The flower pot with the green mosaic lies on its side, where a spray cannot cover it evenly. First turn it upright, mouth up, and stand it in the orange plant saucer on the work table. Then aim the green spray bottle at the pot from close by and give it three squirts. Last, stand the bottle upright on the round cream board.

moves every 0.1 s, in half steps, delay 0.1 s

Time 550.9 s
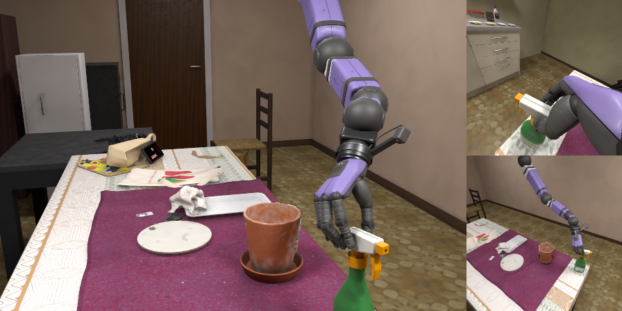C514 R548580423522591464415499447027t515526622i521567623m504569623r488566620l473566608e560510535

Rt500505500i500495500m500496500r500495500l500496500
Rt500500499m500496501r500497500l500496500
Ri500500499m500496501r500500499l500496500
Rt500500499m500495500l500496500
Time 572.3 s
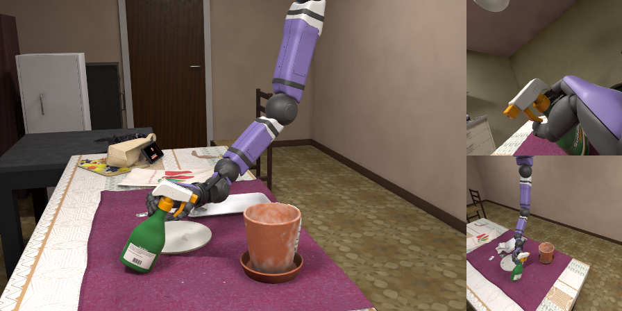C514 R460594492495521402413451494045t514519622i521581624m504578623r487579619l473578607e533551585

Rt504519495i500489499m500490498l500498500
hold
Rt505519495r500497500
hold
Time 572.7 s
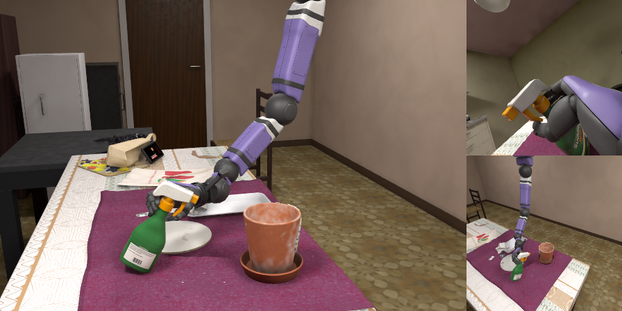C514 R459594492495521402413451494042t514520621i521578623m504576623r487578619l473576607e533551585

Rt503509498i499496500m500496499r500499500
Rt500499500i500501500m500501500r500501500
Rt500499500i500502500m500502500r500502500l500502500
Rt500501500i500501500m500502500r500503500l500503500
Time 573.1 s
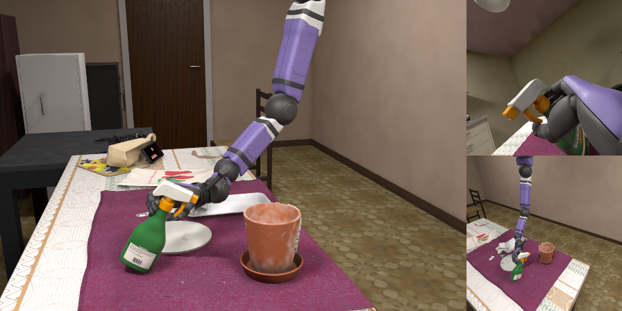C514 R460594492495521402413451494051t514514622i521582623m504579623r487579619l473576607e533551585

Rt499502499i500501500m500501500r500503500l500504499
Rl500504499
hold
Rt498504498i500497500l500501500
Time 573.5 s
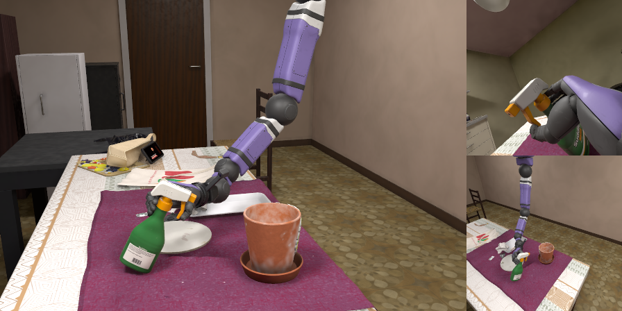C514 R460594492495522402413451494056t515512622i521586623m504583623r487583619l473581606e533551585

Rt498505498m500498499
Ri501496500
Rt497505499
Rt497505499i501495501
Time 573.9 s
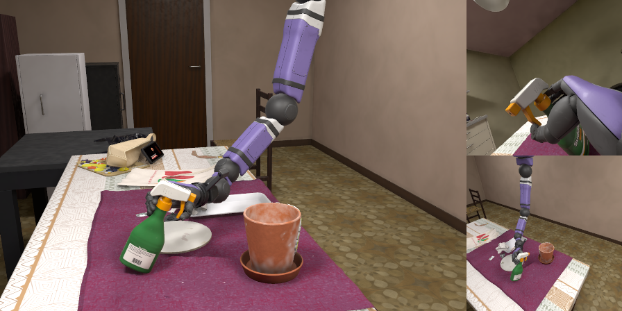C514 R460594492495522402413451494056t515513622i521586623m503583623r487583619l473581606e533551585

Rt497506499m501497500
Rt500508499i500492500r500494500l499498501
Rt502516498i499488500m501496500
Rt503524495i499485499m500494499
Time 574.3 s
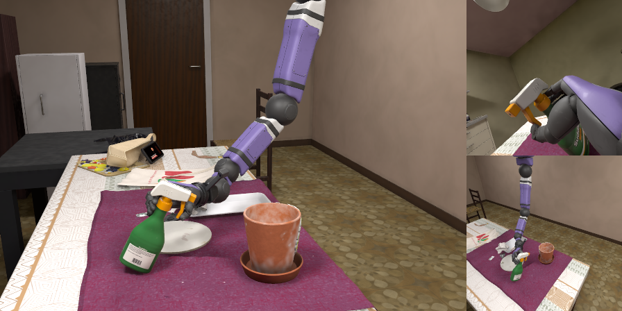C514 R460594492495521402413451494055t514513622i521584623m504582623r487581619l472580607e533551585

Ri499488499r500497500l500499500
Rt503522495i500488499m500495499r500497500
Ri500487499m500494499r500496500l500498500
Rt504518496i500486499m500493499
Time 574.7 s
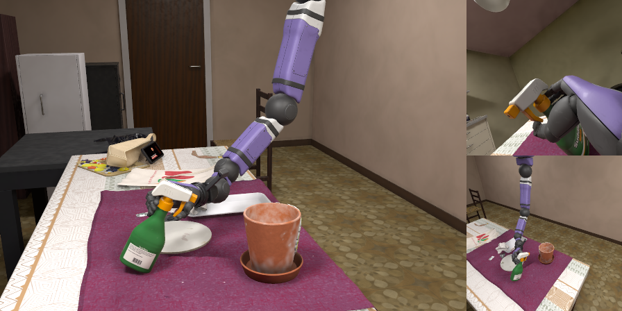C514 R459594492495522402413451494044t514520621i521581623m504579622r487579619l472579607e533551585

Rt504518496i499486499m500493499r500495499l500498501
Rt505520495i499485499m500492499l500497501
hold
Rt506521494m500494499r500497500
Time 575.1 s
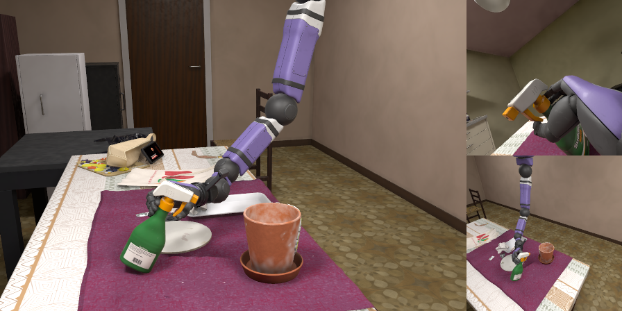C514 R459594492495521402413451494041t513521621i521578623m504576622r487577619l472576607e533551585

hold
hold
Rt503511498i500494500m500497500r500499500
Rt500499500i500499500m500499500r500500499
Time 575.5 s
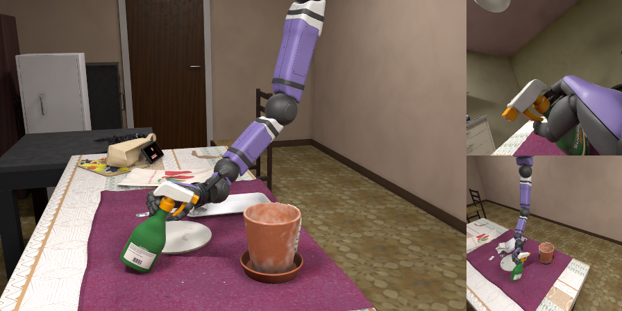C514 R459594492495521402413450494041t513521621i521578623m504576623r488577619l472575608e533551585

Rt500498500i500501500m500501500r500501500l500502500
Rt500501500i500501500m500502500r500502500l500503500
Rt500502499i500501500m500502499r500503500l500505499
Rt500501499i500501500m500503500r500504500l500508498
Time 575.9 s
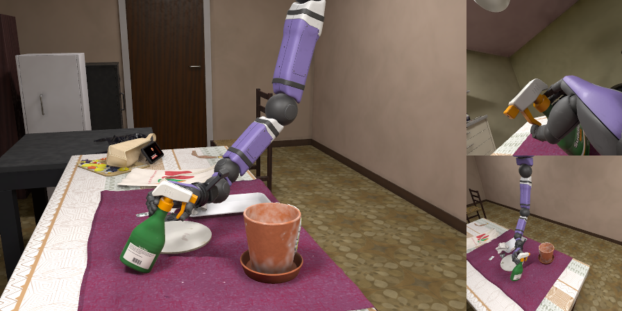C514 R460594492495522402413451494055t514512623i521584623m504581623r487581619l472578607e533551585

Rr500503500
Ri500498500m500501500r500503500
Rt500502499i500497500r500500501
Ri500496500r500499500
Ri500498500r500497500l500499500
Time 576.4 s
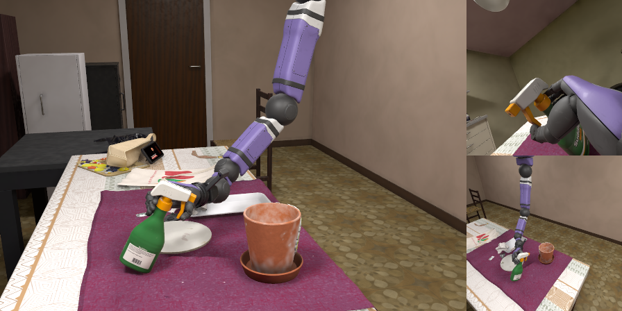C514 R460594492495522402413451494057t515512622i521585623m504583623r487583619l472584606e533551585

Rt500506500i500497501m500498500r500495500l500496501
hold
Rt500511499i500494500m500497500r500499500
Rt501520497i500489500m500496499r500498500
Rt502526495i500487500m500494499
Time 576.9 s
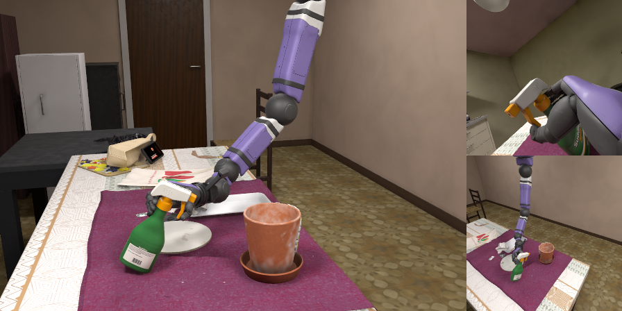C514 R460594492495521402413451494054t515513622i521584623m504582623r487582620l473580607e533551585

Rt502524495r500497500
Rt503519495i499487499m500494499r500496499
Rt504516496i499487499m500494499r500495499l500499500
Ri499487499m500493499r500495499
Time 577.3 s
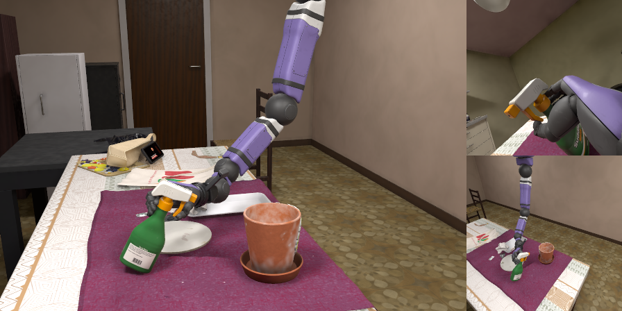C514 R459594492495521402413451494044t513521621i521581623m504579622r487579619l473580607e533551585

Rt504518496i500487499m500493499l500498500
Rt505520495i500486499m500492499r500496500l500497501
Rt506526492i500484498m500491498r500495500
Rt506527491i499484498
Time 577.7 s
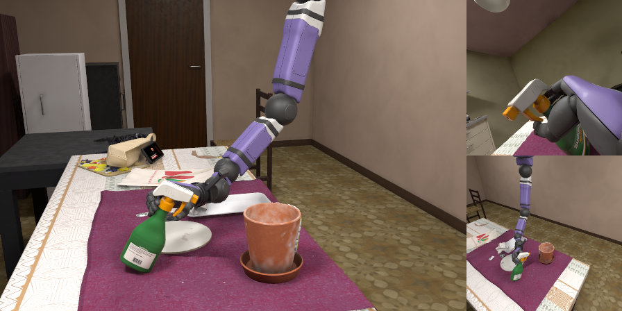C514 R459594492495521402413451494040t513522621i521578623m504576622r488577619l473577607e533551585

Rt506528491i499483497m500490498r500495500l500497500
Rl500497500
hold
hold
Rt508529490i499484498r500495499
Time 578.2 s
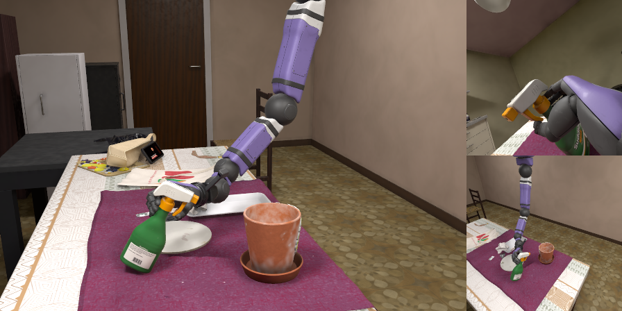C514 R459594492495521402414450494039t513522622i521577623m504575622r488576619l473574607e533551585

hold
hold
R503502500
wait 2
R492498500499498490500
R479496500498498483500
R466494501500498476500
R462492502499498472500
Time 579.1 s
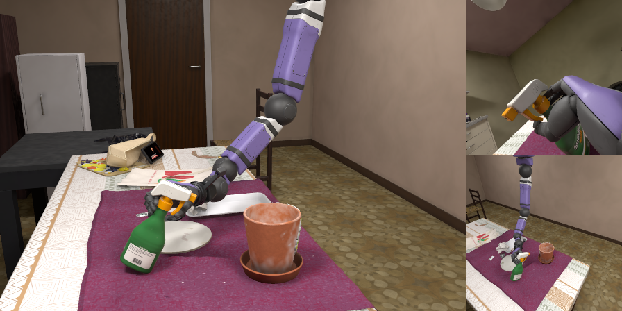C514 R457593492497521402410456493039t514522622i521577623m504575622r488576619l473574607e532550585

R455490503499498466500
R449484503499498463500
R446472503500498462500
R449458509497500464500
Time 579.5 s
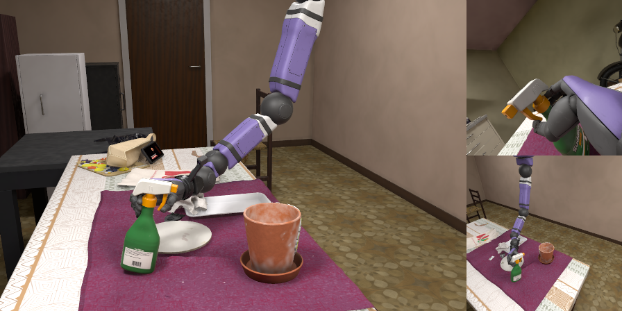C514 R448591492504520402403479492039t517522622i520577623m503574622r488573619l473574607e529550585

R469454531499506472500i501482498m501494499
R499462558499512482500
R526480579501516489500
R534490580500518494500
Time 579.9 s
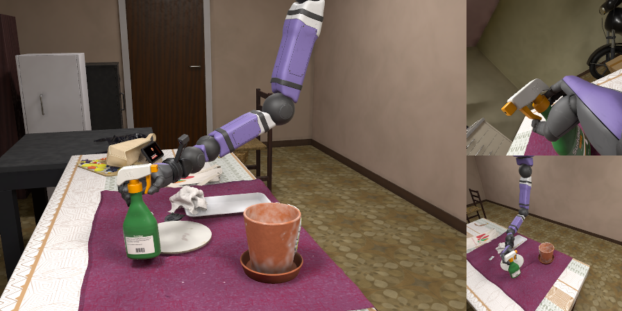C514 R444584501502519402400497497039t517522622i521578623m504574623r488573619l473574607e538552591

R537496577500516497500
R542500573501516499500t503528490i500482497m500492498
R538500568501516499500
R537500561501514499500
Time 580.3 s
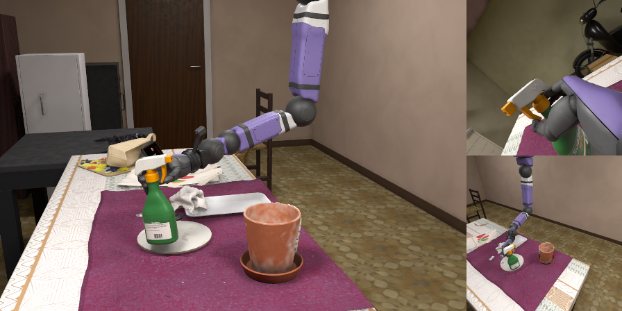C514 R451583517491520402400500510039t517522622i521578623m504574623r488573619l473574607e556554598

R530500551500512500500
R525502542501510501500
R520500531501508501500
R516498523t502528490
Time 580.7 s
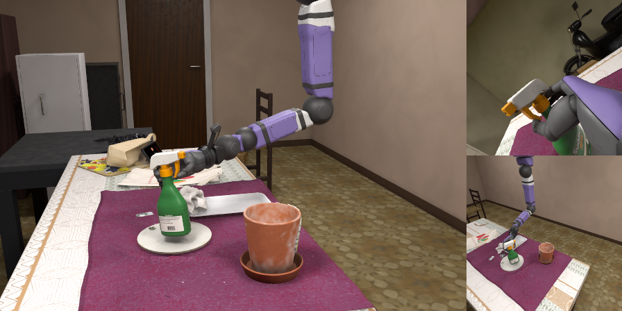C514 R457584527482521404402500518039t517522622i521578623m504574623r488573619l473574607e567553600

R508498512500502500500
hold
R499498499
hold
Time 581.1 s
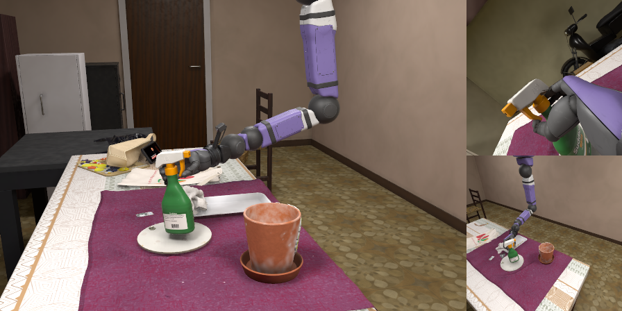C514 R458584530481521404402500519039t516522622i521578623m504575623r487574619l473574607e568552601

hold
hold
R497498500
hold
hold
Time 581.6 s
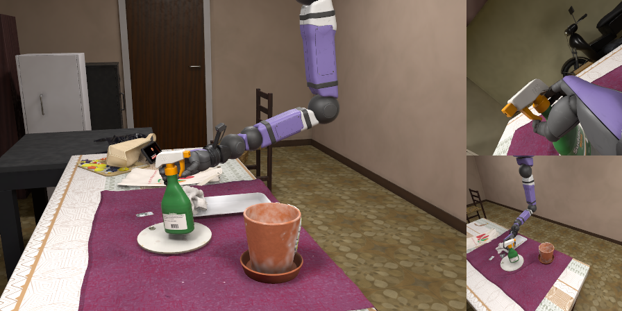C514 R458584530481521404402500519039t515522622i521578623m504575623r487574619l473574607e568553600

hold
R500502500500500503500
R497508500
R497514500500500506500
R497516500500500508500t502528491r500497500
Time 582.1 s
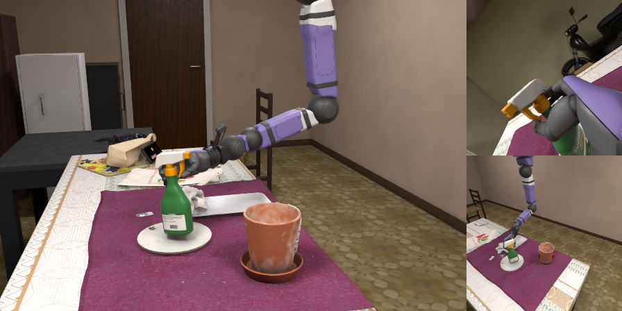C514 R458585530481521404402498519039t515522622i521578623m504575623r487574619l473574607e567553600

R500516500500500508500
R500514500501502507500
R497510500
R497506500501500504500
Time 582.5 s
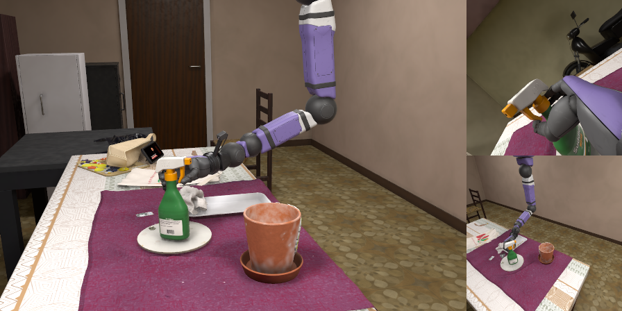C514 R458589530479520404402493520039t515522622i521577623m503575623r487574619l473574607e566553600

R497502500
hold
hold
R504502499t501515496i500491499m500496499r500498500
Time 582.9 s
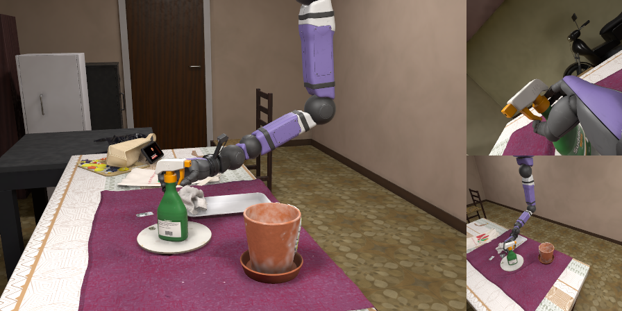C514 R458589530479520404402491520039t515522622i521577623m504575623r487574619l473574607e565553600

R507504499t500499500i499500500m499500500r500499500
R509504498t500499500i500502500m500502500r500502500l500502500
R507504499r500501500
R507504499t499505499i500499500m501500500r500501500l500503500
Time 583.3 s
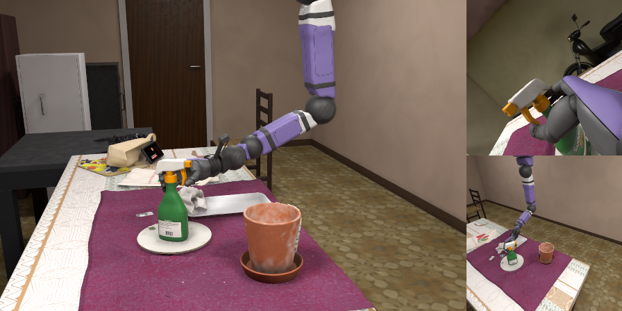C514 R459589529479520404402491520053t517513623i521582623m503579623r487577620l473575607e566553600

Rt498504499i500499500m500501500r500501500l500503500
R503504500t497494499i500507500m500510500r500510500l500514496
Rt497484498i500516497m500520499r500518499l500519494
Rt496479497i501523494m501525498r500522499l500515495
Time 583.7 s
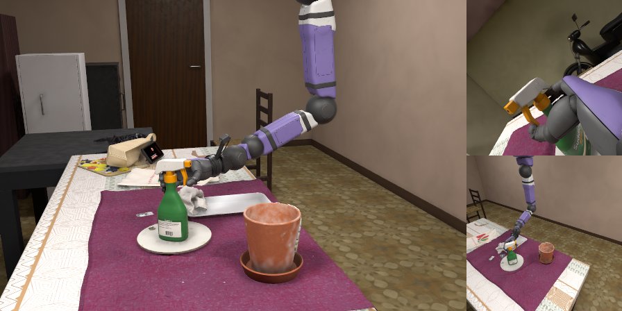C514 R459590529479520404402491520067t515507622i521590623m503588623r487587620l473588605e566553600

Rt499486499i501513496m501513499r500512500l500508497
Rt501496500i500502499m500503500r500506500l499505498
R499500501t501501501l499504498
R501500510t501502501i500497501
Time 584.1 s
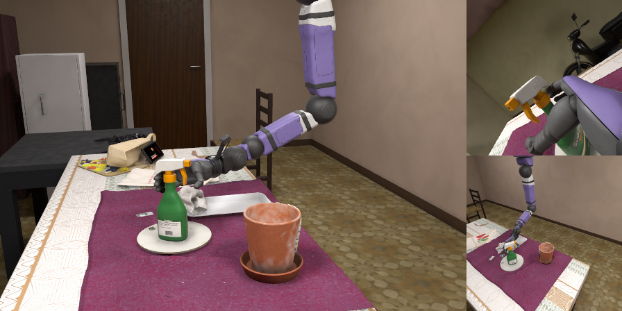C514 R459590529479520404402491520091t515494621i521600620m504601623r487600619l472597601e566553600

R505500520
R508500533
R509498543
R512496554
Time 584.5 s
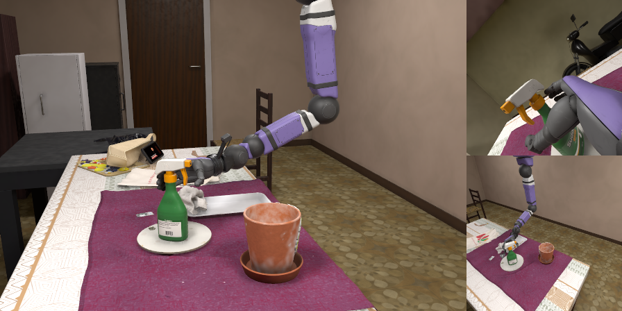C514 R461590535479520404402491520089t515495622i521599620m504601623r487600619l472598600e569552599

R514492563
R515490564
R514486560
R512488552
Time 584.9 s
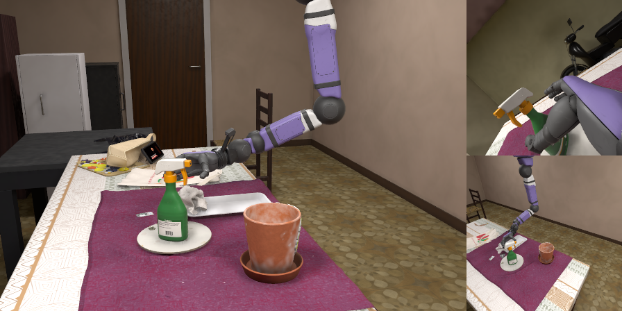C514 R464588548479520404402492520089t515495622i521599620m504601623r487600619l472599600e572552593

R509490543
R508492533
R506494524
R502496514
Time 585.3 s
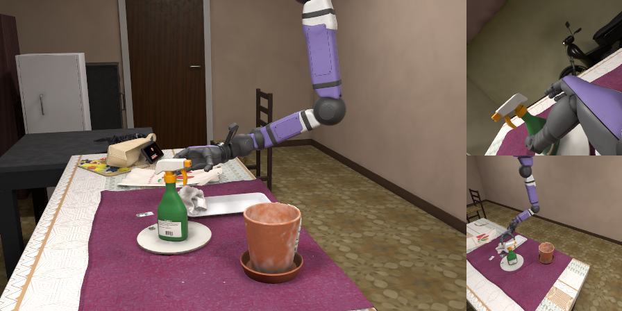C514 R465586556479520404402492520089t515495622i521599620m504601623r487600619l472599600e571552589

hold
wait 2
R500500500501500501500
hold
hold
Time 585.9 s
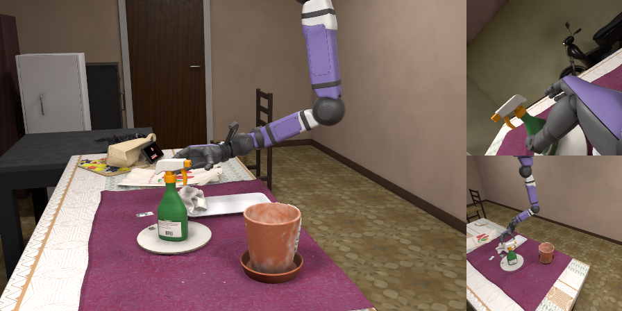C514 R465586556479520404402491520089t515495622i521599620m504601623r487600619l472599600e570552589

hold
hold
hold
hold
